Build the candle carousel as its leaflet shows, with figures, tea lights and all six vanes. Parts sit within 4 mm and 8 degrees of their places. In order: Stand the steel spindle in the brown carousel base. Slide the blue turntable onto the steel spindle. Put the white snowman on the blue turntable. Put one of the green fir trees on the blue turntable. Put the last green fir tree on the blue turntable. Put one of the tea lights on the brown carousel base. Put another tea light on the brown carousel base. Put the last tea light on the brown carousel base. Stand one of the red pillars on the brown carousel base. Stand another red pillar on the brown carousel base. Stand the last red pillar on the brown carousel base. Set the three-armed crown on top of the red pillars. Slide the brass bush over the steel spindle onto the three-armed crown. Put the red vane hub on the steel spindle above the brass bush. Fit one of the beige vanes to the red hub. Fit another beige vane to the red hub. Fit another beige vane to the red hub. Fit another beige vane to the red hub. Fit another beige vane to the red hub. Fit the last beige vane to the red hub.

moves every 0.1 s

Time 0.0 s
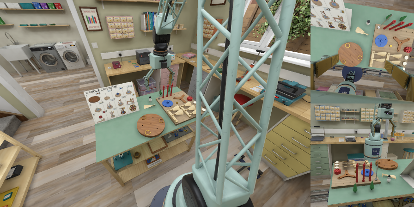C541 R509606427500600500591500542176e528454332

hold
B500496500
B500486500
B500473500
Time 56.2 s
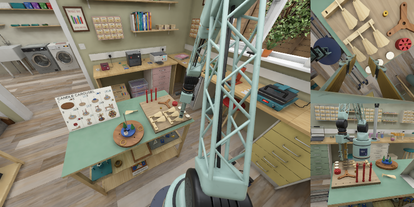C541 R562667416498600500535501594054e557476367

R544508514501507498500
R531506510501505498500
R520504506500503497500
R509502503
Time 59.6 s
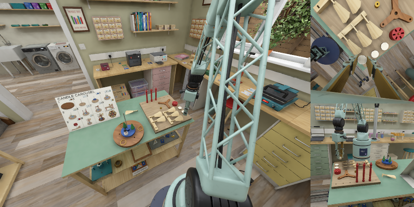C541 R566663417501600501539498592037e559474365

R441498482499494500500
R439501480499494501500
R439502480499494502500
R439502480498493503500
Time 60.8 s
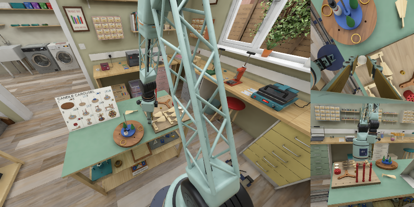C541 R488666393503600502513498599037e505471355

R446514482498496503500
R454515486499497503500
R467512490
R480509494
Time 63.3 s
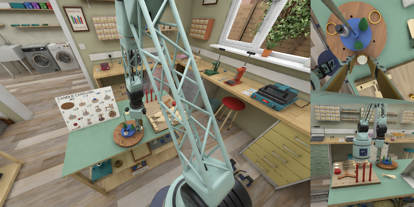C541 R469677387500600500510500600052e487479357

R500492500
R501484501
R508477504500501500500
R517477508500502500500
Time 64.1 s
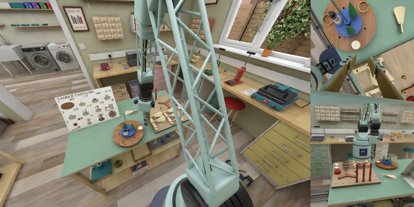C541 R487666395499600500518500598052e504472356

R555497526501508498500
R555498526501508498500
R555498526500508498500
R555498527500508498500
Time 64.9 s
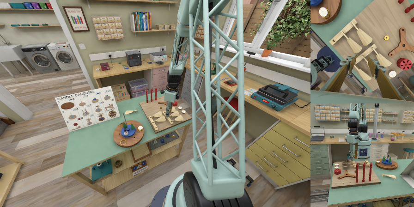C541 R534664418498600500541501591052e538473366

R555498525501508498500
R554498526501508498500
R554498526501508497500
R551500525501508497500
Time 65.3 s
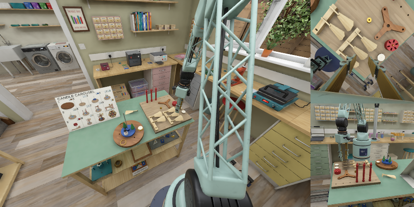C541 R557663428498600500551501586052e552476369

R542507520500507497500
R531516515501505498500
R517518509501503498500
R507515503
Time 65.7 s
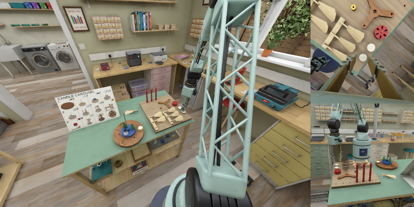C541 R570668435498600499558502582052e561482375

R500509501
hold
hold
R500500500
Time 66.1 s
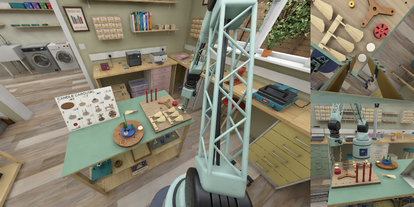C541 R571670435499600500558500582052e561483376

hold
hold
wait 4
R499500500
hold
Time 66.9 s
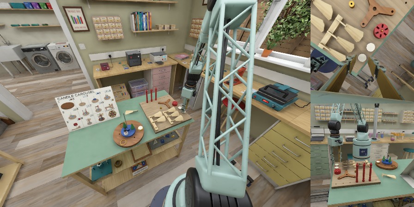C541 R570670435500600500558500582052e561483376

hold
hold
R500504500
R500508499
R501513500
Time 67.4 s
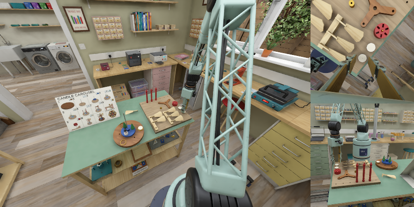C541 R570672435500600500558500582052e561484377

R501515500
R500513500
R499510500
R500505500
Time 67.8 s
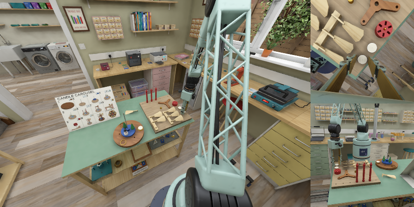C541 R570677435500600500558500582052e561488381

hold
hold
R500499500500501500476
hold
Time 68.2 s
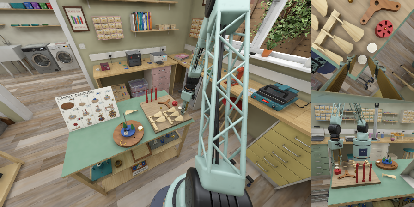C541 R571677435500600500558500581051e561488381

hold
hold
hold
hold
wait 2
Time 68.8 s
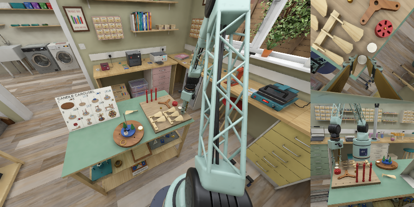C541 R571677435500600500558500581037e561488381

R500492500
R498482499
R492470493500501500500
R484467487500502500500
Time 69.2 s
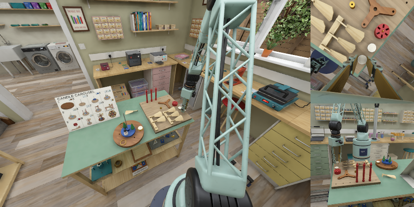C541 R568668433500600501559500581037e560483376

R470474477500504500500
R458487469499506500500
R451497463498507500500
R449500460498508501500
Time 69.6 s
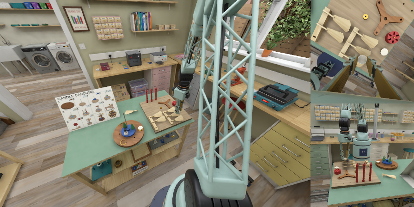C541 R551663420502600501566498575037e548474366

R449501460499508502500
R449501460498508502500
R449501460498508502500
R448502461498508502500
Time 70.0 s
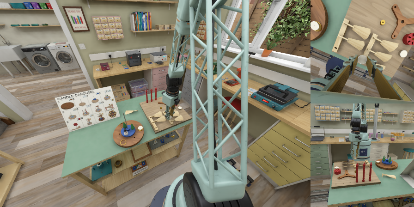C541 R528663403502600502575498566037e534469360

R448502460498507502500
R449501460498507502500
R449502460498508503500
R450502460498508503500
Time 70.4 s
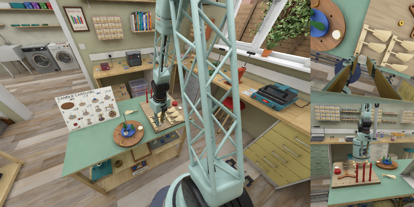C541 R506664386502600502582498557037e517467353

R450502461498508502500
R451501461498508502500
R452501462498508502500
R453501464498510502500
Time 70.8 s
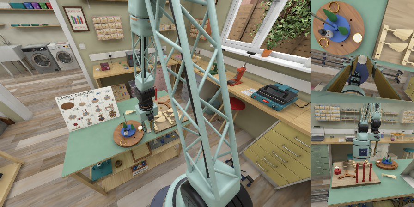C541 R485664370502600502587498550037e501466344

R454501464498510502500
R454502464498509502500
R454502464498509502500
R454502465498510502500
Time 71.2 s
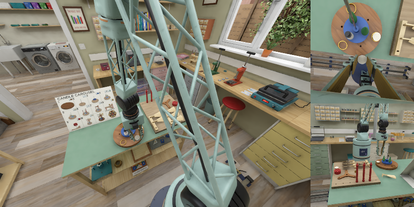C541 R465665355501600502592498540037e485466334

R454503468498510502500
R452506476498510502500
R454511491498509502500
R462516511498507502500
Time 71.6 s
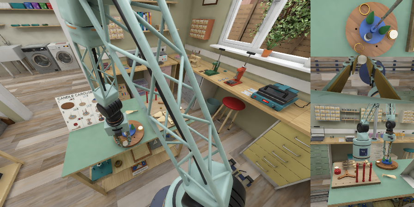C541 R448667348502600502596498529037e471469326

R472517522498504502500
R484513522499503502500
R493507516
R498504508
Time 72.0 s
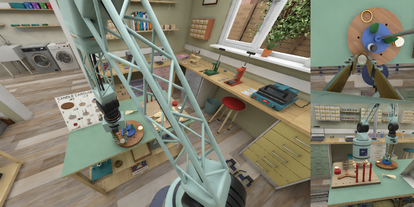C541 R440673356500600499597500525037e466475333

hold
R500500500
hold
hold
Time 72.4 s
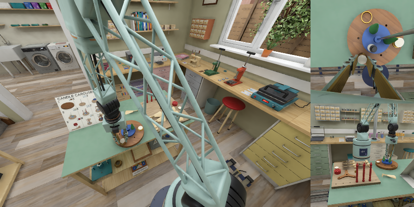C541 R440673356500600500597500525037e466475333

R499502501
R499505502
R499506501
R500506500
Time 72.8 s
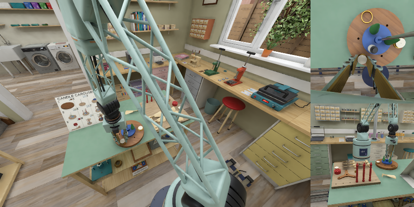C541 R440675357500600500597500525037e465476335

R500506500
R500506500500500501500
R500504500
hold
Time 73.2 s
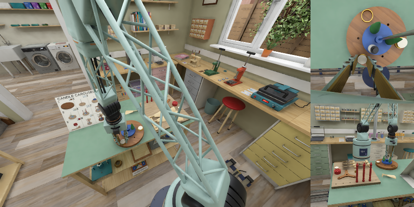C541 R440676356499600500597501525037e464478336

hold
R500501500500500500515
hold
hold
